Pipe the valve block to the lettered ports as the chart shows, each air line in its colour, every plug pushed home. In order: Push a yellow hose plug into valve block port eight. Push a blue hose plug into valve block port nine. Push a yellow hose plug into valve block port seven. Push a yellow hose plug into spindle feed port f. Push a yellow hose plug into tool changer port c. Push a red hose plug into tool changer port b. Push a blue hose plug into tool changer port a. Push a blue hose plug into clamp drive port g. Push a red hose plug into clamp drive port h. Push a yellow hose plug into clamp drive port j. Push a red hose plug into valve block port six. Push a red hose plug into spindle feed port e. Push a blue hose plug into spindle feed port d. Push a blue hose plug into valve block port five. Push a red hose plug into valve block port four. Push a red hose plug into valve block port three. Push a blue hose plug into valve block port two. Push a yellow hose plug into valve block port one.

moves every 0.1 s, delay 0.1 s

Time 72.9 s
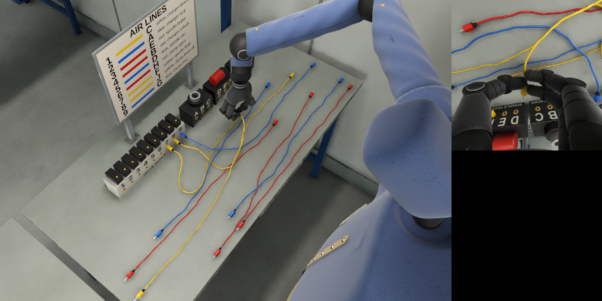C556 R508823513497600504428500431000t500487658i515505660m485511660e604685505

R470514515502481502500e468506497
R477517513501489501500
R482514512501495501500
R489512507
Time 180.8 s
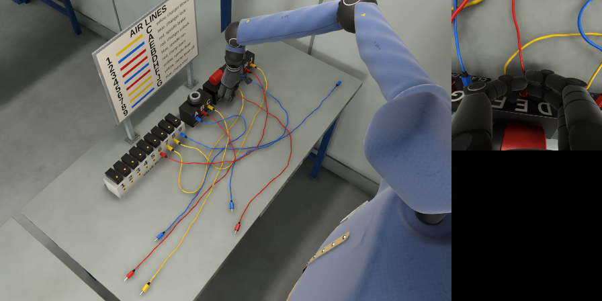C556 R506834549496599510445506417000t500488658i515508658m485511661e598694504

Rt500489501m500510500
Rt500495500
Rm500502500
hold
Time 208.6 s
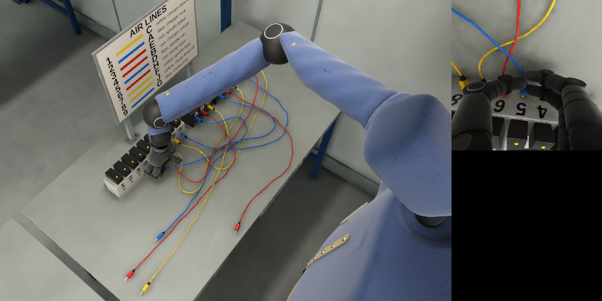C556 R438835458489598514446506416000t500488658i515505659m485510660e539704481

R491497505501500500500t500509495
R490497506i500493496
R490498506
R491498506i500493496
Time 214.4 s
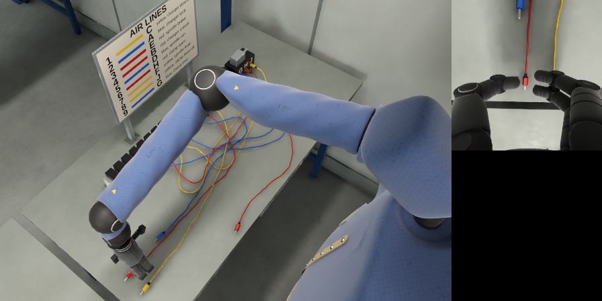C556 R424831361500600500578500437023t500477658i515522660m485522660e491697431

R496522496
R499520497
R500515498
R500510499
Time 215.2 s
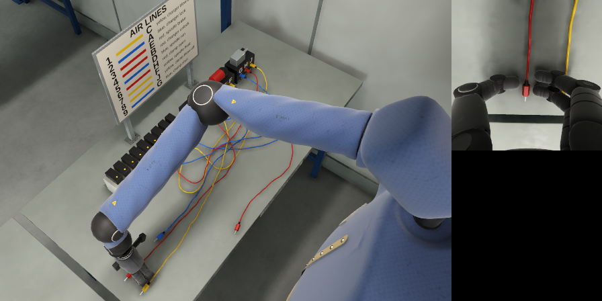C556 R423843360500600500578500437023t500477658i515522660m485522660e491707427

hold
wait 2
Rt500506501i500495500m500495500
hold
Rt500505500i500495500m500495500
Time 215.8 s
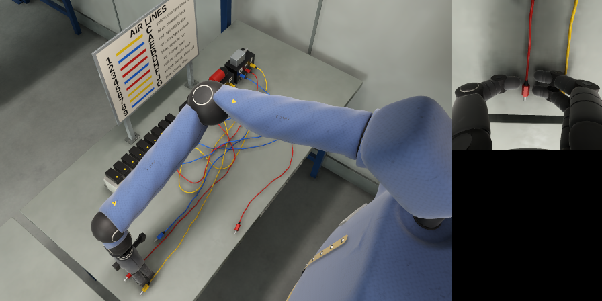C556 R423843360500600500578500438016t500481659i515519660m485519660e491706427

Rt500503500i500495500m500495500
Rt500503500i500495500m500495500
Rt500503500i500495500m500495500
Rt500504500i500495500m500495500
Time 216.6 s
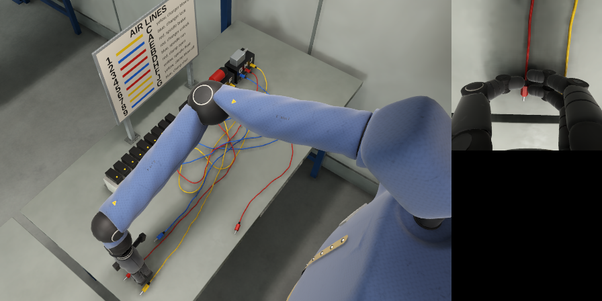C556 R423843360500600500578500438003t500485659i515508660m485513660e491706427

Rt500504498
R501497499
R501493500m500497499
R502488501
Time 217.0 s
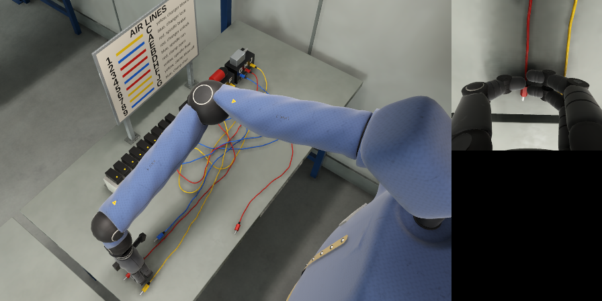C556 R423842360500600500578500438000t500487658i515508659m485511660e491706427

R502483501t500502499m500497499
R503478503500502500500t500503499i500499500e501485507
R504472506500504500500i500498500m500496499
R506469514500508501500t500504498i500498499m500496498
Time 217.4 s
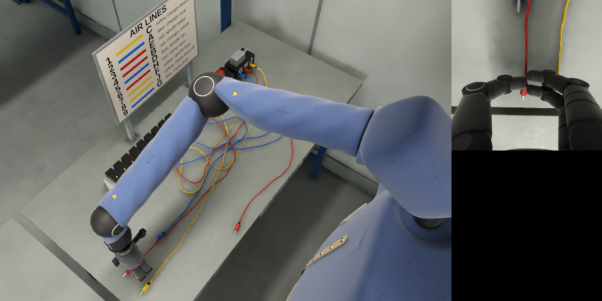C556 R424833362500600500576500435000t500488658i515508659m485511660e492699431

R510471525500514501500i500497499m500495498
R513476535499520501500t500504498
R515481543499524501500
R516486548500526501500e530498541
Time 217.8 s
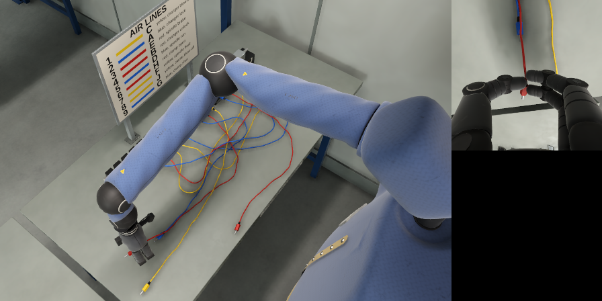C556 R429822376497600500555501417000t500488658i515507659m485510660e501695447

R516491549500527502500t500504498e531499539
R515495549500527502500e532502537
R515497549500527501500e531503533
R515498550501527501500
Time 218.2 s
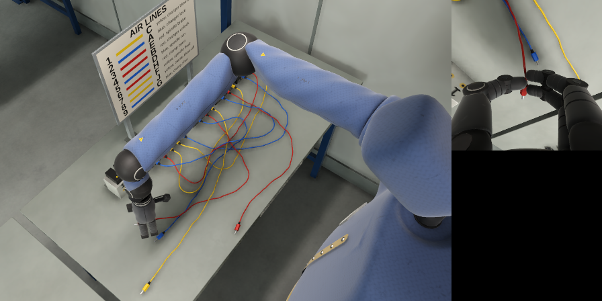C556 R436820398494600501517502401000t500488658i515507659m485511661e515695464

R514499549502526502500
R513501549502527502500
R511502550501527502500
R508504551502526501500
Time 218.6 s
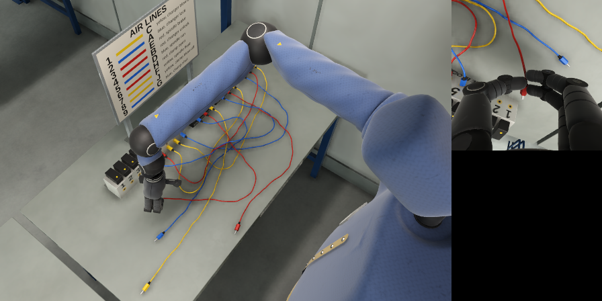C556 R441820418493600505482504402000t500488658i515507659m485511661e525696473

R505509553502526501500e519507513
R498513546502522501500e510508506
R491517537502514501500e504511501
R486518525501507500500e496513495
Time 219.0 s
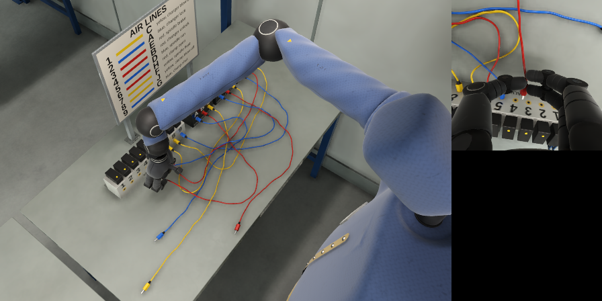C556 R441826441494599510447505415000t500488658i515507659m485511661e534701479

R486516515e493510493
R488511507e493508493
R492506504
R496503501501500501500
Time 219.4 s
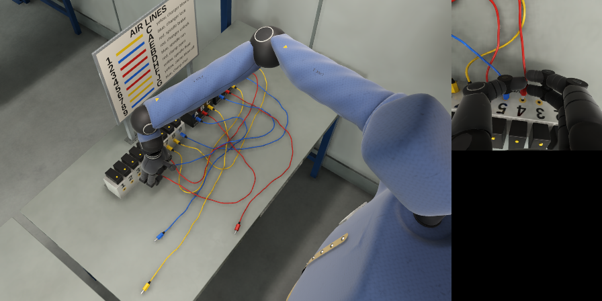C556 R436832447495599510445506416000t500488658i515507659m485511661e532704476

hold
hold
hold
hold
hold
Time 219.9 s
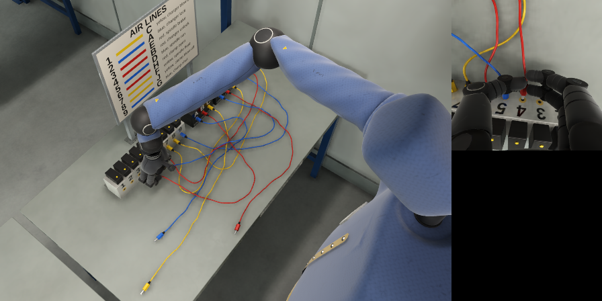C556 R436833447494599511445506416000t500488658i515507659m485511661e532704476

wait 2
R499500500501499501500
R497501502501499502500
R496502502
R497502502
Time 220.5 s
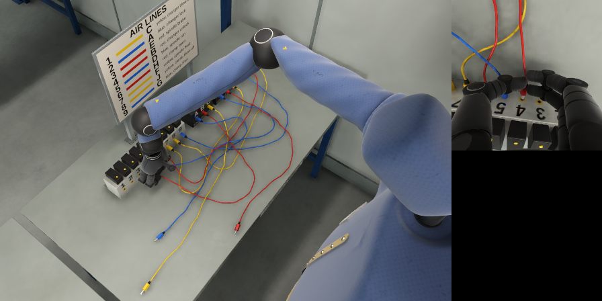C556 R435834448492599511446506416000t500488658i515507659m485511661e532705476

R497502501
R497501501
R496499501
R496498502
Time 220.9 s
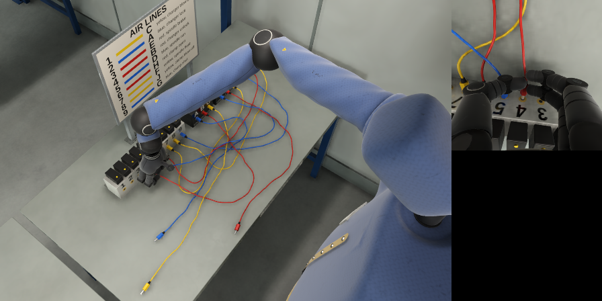C556 R434835449493599511446506416000t500488658i515507659m485511661e531705476

R497498501
hold
hold
R495498502t500505498i500497499m500494497
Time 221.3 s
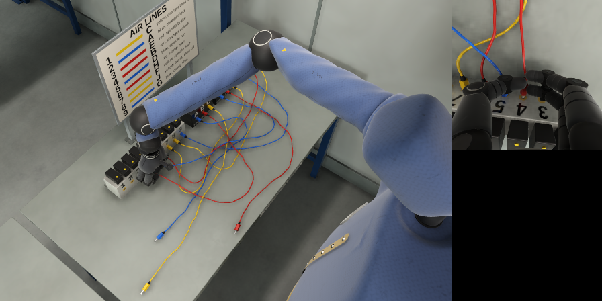C556 R433835449492599512446506416000t500488658i515507659m485511661e531705475

R492497504t500508495i500495497m500492495
R491497505t500509495i500494497m500491495
R491497506501500501500
R490497506
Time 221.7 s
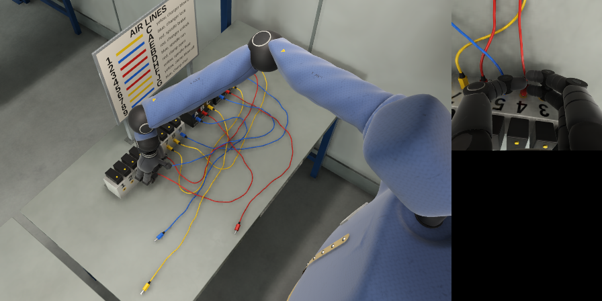C556 R431835451492599512446506416000t500489658i515506659m485511661e530705475

R491497505m500490495
hold
R492497504
R495497502
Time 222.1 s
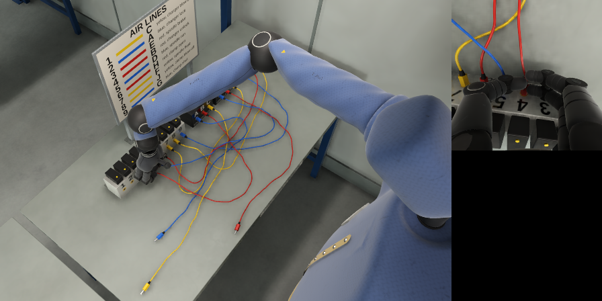C556 R431835451492599512446506416000t500489658i515506659m485511661e529706474

R498497500
R500497498
R501497497
R501497497
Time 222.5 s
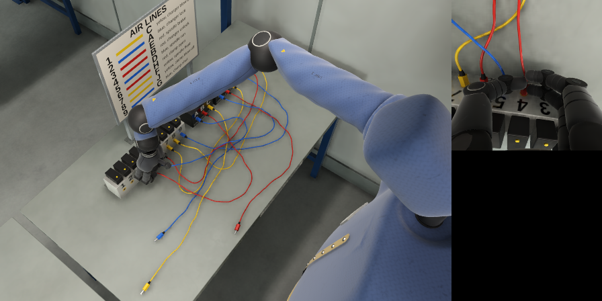C556 R431835451492599512446506416000t500489658i515506659m485510661e530706475

Ri500494497
Rt500509495
hold
R501498498
Rt500503497i500499499m500495496
Rt500494500i500509500m500505497
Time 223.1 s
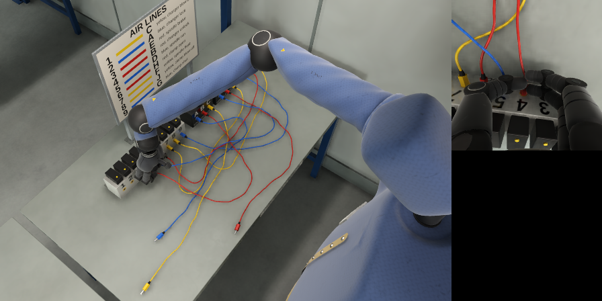C556 R431834451492599512446506416000t500489658i515506659m485510661e530705475

Rt500488501i500515501m500511499
Rt500488501i500515501m500512499
Ri500509501m500508501
Rt500497500
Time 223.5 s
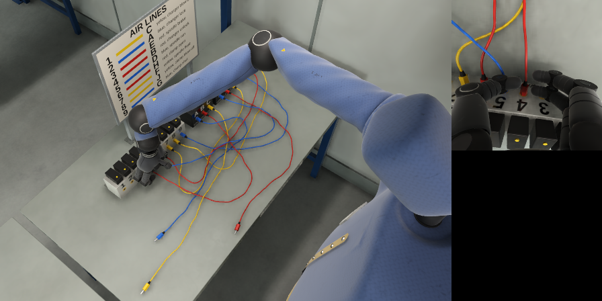C556 R431834451492599512446506416020t500478659i515520660m485521660e531705475

hold
hold
R501498498
R502498497
R504494496
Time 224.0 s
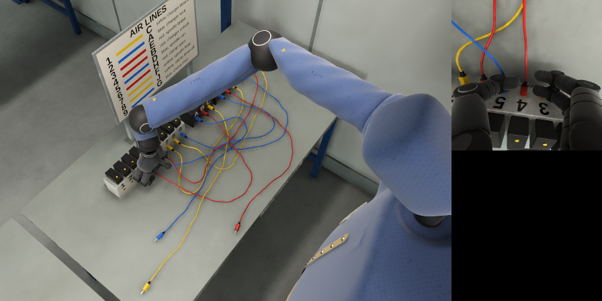C556 R432834450492599512446506416024t500476659i515522660m485522660e531705475

R507489494
R513482489500498499500e505489506
R520478485500496499500e509487509
R527478482499491499500e515486513
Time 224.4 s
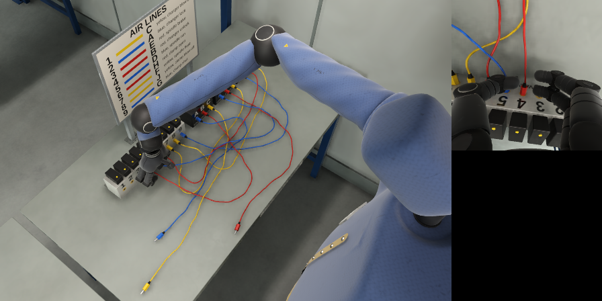C556 R437828446492599512449506414024t500476659i515522660m485522660e534701479

R533479478499484499500
R537484478499478498500
R537488478498474498500
R536492478498473497500
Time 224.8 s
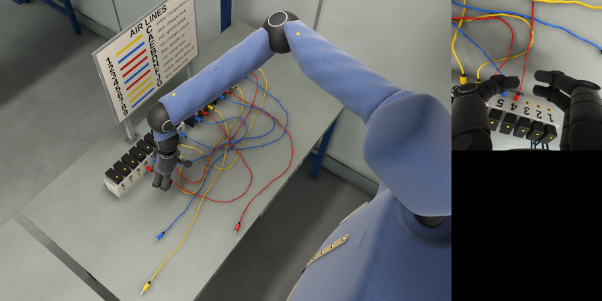C556 R452821437490599508477505403024t500476659i515522660m485522660e543695486

R538494478498472497500e518491511
R538496478499472497500e517492510
R539497479499472497500e516493509
R539498478499472497500
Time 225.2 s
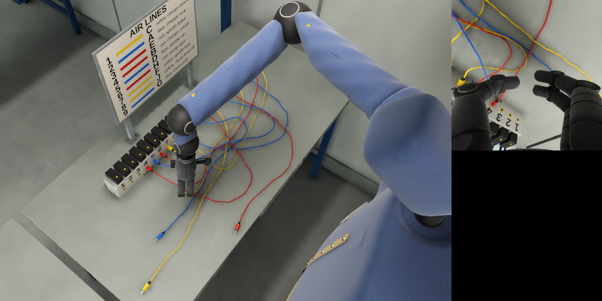C556 R468819428491600502519504402024t500476659i515522660m485522660e551691490

R539499479500472497500
R538499479500472497500
R538500479500472497500e507495503
R538500479500472497500
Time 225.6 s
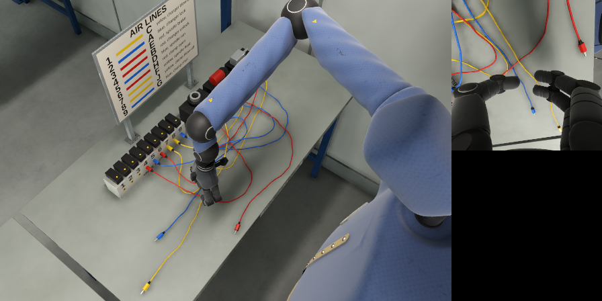C556 R485819420494600500557503418024t500476659i515522660m485522660e555689492

R538500478501472497500
R538502478501473497500
R538504479501474497500
R538507479501478497500e500506500
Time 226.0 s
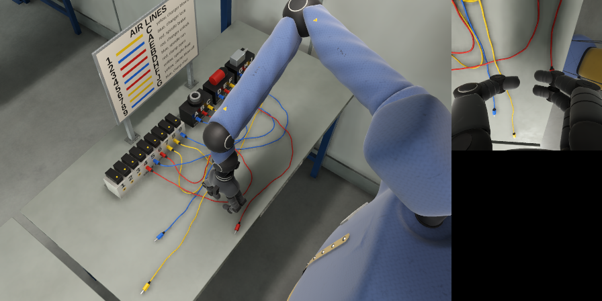C556 R502820411498600499586501449024t500476659i515522660m485522660e556689493

R534510481501484498500e499508499
R525514486501490499500e500510500
R515516491
R508513495500499499500
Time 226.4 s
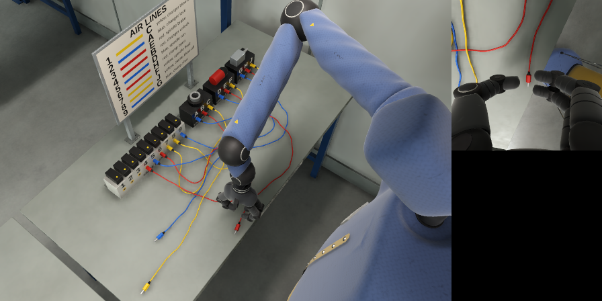C556 R513825405499600500593501464024t500476659i515522660m485522660e554692492

R502508497
R500503498500500500500
hold
hold
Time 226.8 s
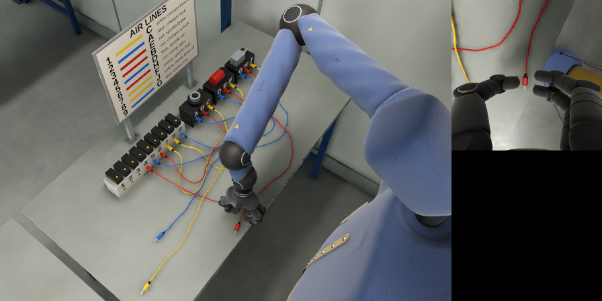C556 R514829404500600500594500465024t500476659i515522660m485522660e554695491

hold
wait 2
R499507497
R497515495
R497521494
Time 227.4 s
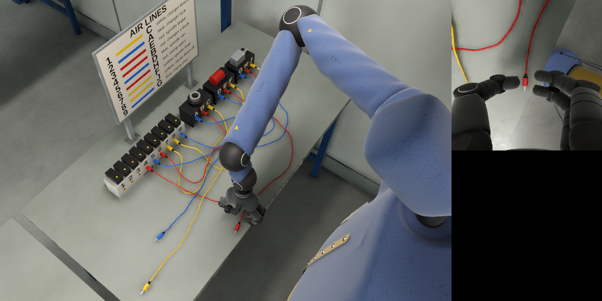C556 R513832404500600500593500464024t500476659i515522660m485522660e553698490

R498522494500499500500
R499519496
R500515498
R500510499
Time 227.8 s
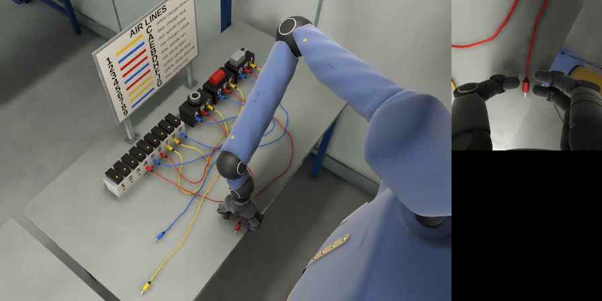C556 R513841403501600500594500465024t500476659i515522660m485522660e552705489

R501505498
R500502499
hold
hold
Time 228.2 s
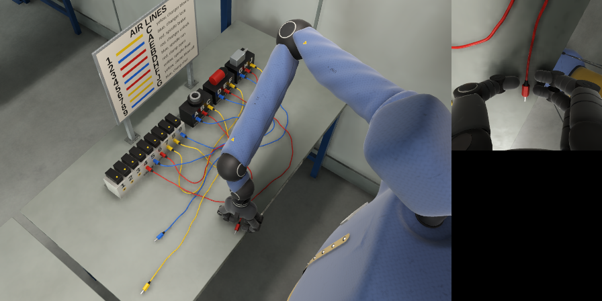C556 R513843403500600500594500465024t500476659i515522660m485522660e553707489

hold
Rt500507500i500495500m500495500
hold
Ri500495500m500495500
Rt500503500i500495500m500495500
Rt500502500i500495500m500495500
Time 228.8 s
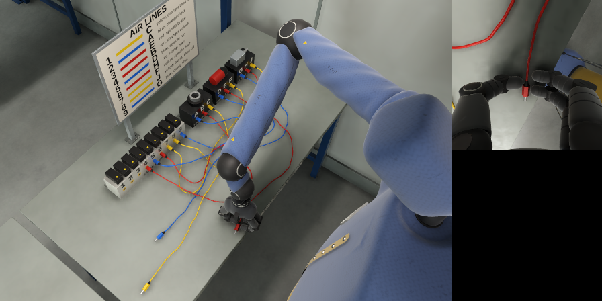C556 R513843403500600500594500465012t500483659i515517660m485517660e553707489

Rt500503500i500495500m500495500
Rt500504500i500495500m500495500
Rt500504500i500495500m500495500
Rt500499500i500495500m500500499
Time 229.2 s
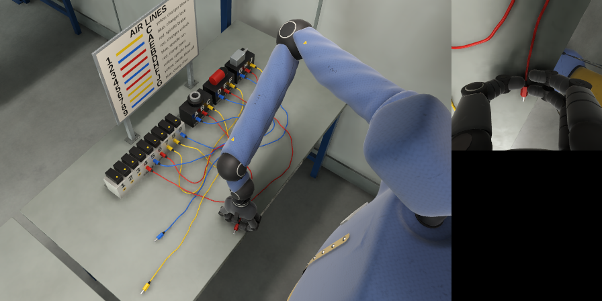C556 R513843403500600500594500465003t500486659i515511660m485512661e553707489

Ri500495500
Ri500495500
Rt500501499i500500499m500499500
Rt500504499i500499499m500498500
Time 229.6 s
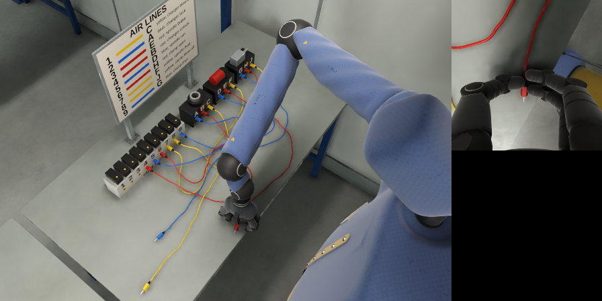C556 R513843403500600500594500465002t500484659i515506660m485512660e553707489

hold
R500496499m500498499
R501492499t500503498m500497499
R501488500i500498499e503489504
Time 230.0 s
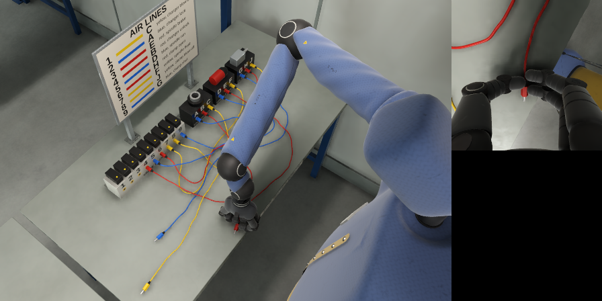C556 R513842403500600500594500465000t500487659i515507660m485512660e553706489

R501484501
R500478502500502500500
R497471504500505500500
R491469507500510500500
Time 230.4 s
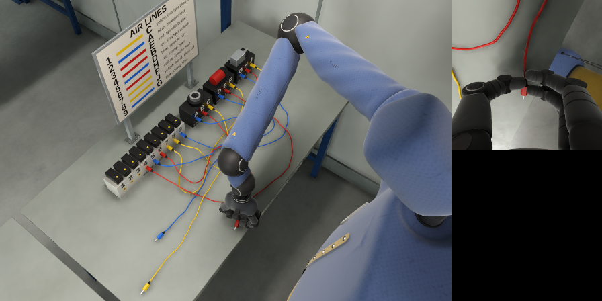C556 R513834404500600500593500463000t500487659i515506660m485511660e554699491

R481472510499516501500m500497499e507479505
R470476512499521501500t500504498i500497499
R463482514499525501500
R459487514499528501500i500496498m500496498
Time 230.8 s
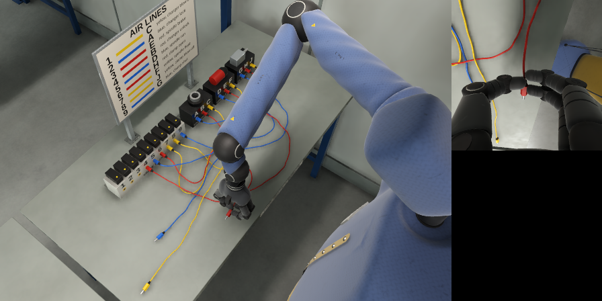C556 R505824408498600499583501444000t500487659i515506660m485511660e555692492

R459491514500528502500t500505497e495498498
R458494513500528502500e491498496
R458496512500528502500m500496498
R458497512500528503500
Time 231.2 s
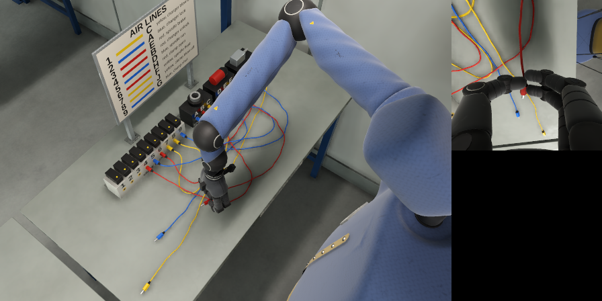C556 R484820416496600500547502412000t500488658i515505660m485510660e550690490

R458498512501527503500
R458499513501528502500
R457500512501528502500e480506488
R458501513502528503500e479505487
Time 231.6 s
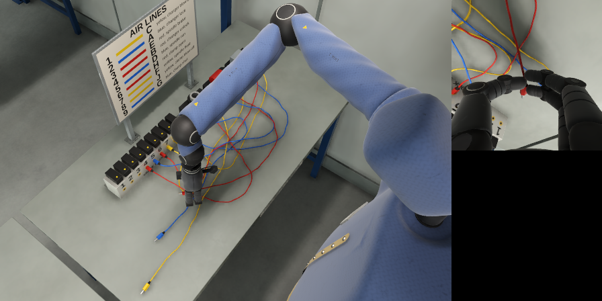C556 R466820422494600502507503400000t500488658i515505660m485510660e543693486

R457502513502528503500
R458505514502528502500
R457508516502528502500
R459512517502523502500
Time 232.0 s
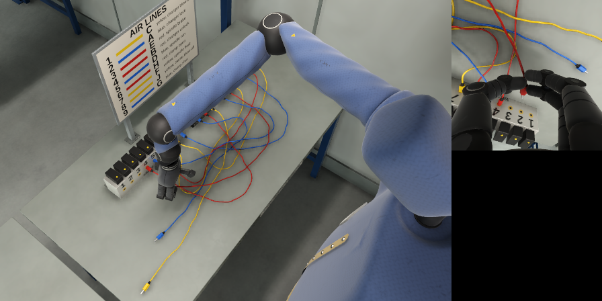C556 R449822428493600507470505405000t500488658i515505660m485510660e535696481

R464516517502516501500e478513481
R473517515502509501500
R481516511
R488512508
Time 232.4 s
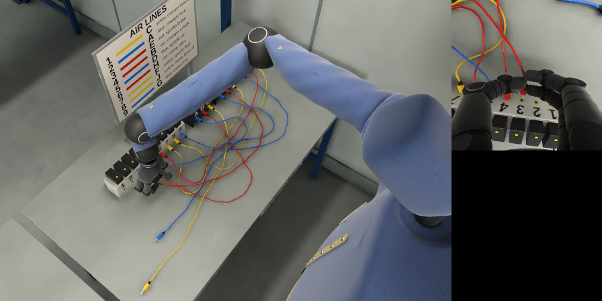C556 R433829437495599511445506417000t500488658i515505660m485510660e525703472

R493507505
R497503502
R499501500
hold
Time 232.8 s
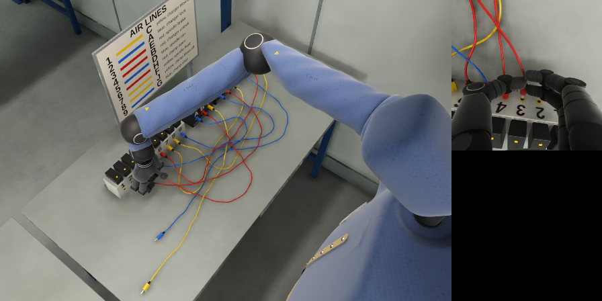C556 R430833439494599511446506416000t500488658i515505660m485510660e525704471

hold
hold
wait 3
R499500499501500502500
R498501500502500504500
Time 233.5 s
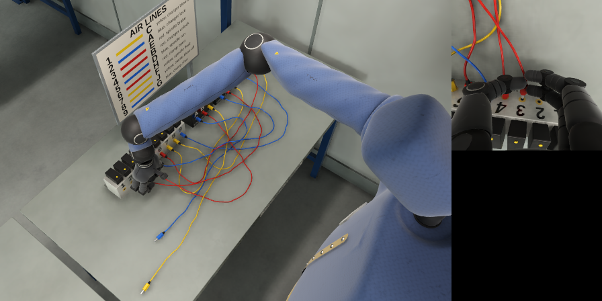C556 R430833439493599511446506416000t500488658i515505660m485510660e525704471

R499501500503500505500
R499501500503500505500
R498501500502500503500
R497502501
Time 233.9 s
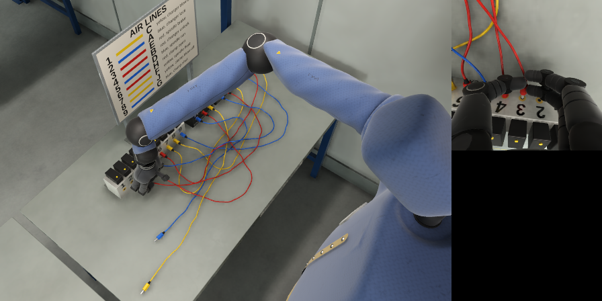C556 R429834440487598515445505416000t500488658i515505660m485510660e527705472

R496502501
R497501501
R497499502
R496499502
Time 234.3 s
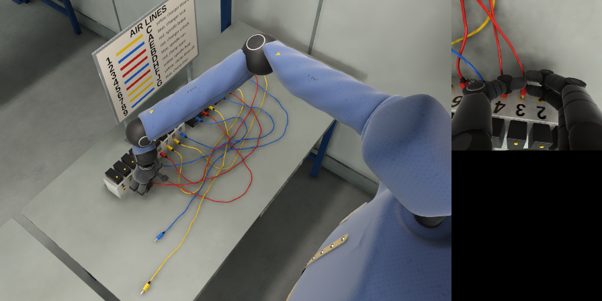C556 R427835441487598515445506416000t500488658i515505659m485510660e526706472

hold
hold
hold
R495497503t500507496i500495497m500494497
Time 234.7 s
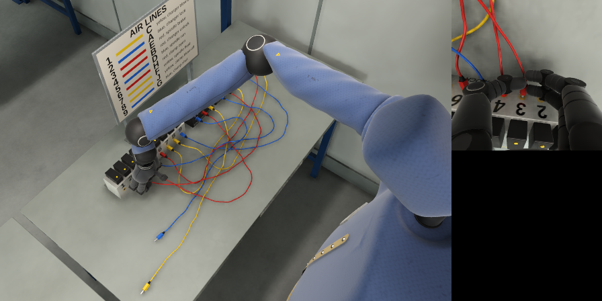C556 R427835441487598515445506416000t500488658i515505660m485510660e526706471

R492497505t500509495i500493496m500493496
R491497506m500492496
R490497506
R489497507
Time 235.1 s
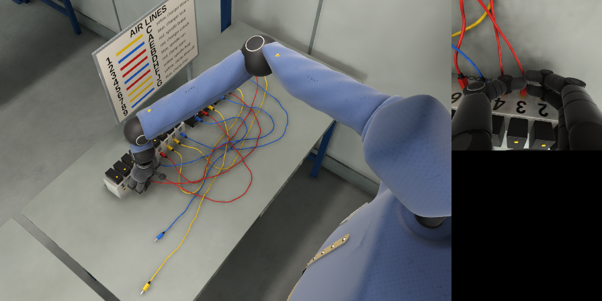C556 R425835443487598515445506416000t500488658i515505659m485510660e525706471

R491498506t500509495
hold
R492497505
R495497502
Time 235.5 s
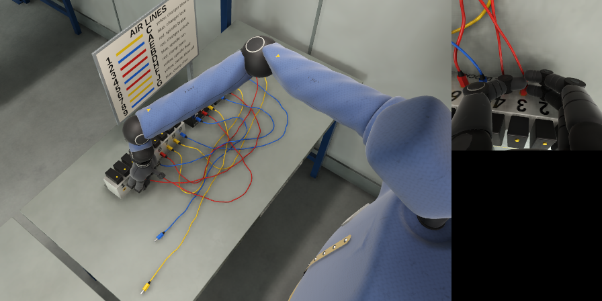C556 R425835443487598515445506416000t500488658i515505659m485510660e525706470

R498497500e499496500
R500497498
R501497497
hold
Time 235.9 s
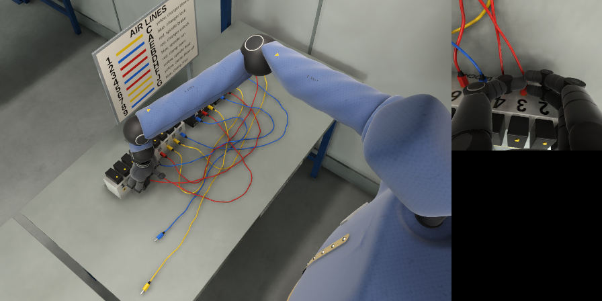C556 R425835443487598515445506416000t500488658i515505659m485510660e525705471

hold
R501498498t500507496i500495497m500494496
Rt500500498i500504499m500501498
Rt500491500i500514500m500509499
